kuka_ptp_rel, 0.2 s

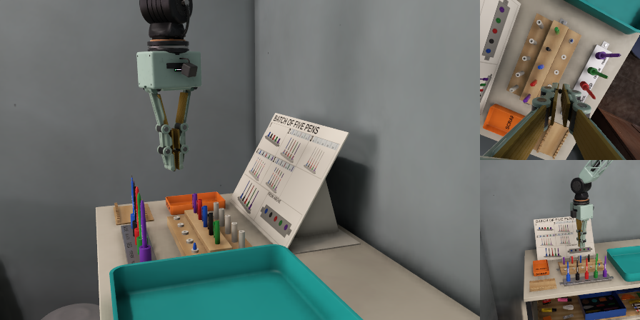R joints 46 40 97 0 44 -65, 586 -585 1003, 0 0 -100, -31 95 0, 7. Torso joints 152. Camera -449 -431 1223, 94 -28 -21, -29 -96 -1

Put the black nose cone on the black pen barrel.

PTP_REL {A1 -0.98, A2 -0.29, A3 0.64, A4 0.17, A5 -0.40, A6 -14.37}
GRIP(7.0)
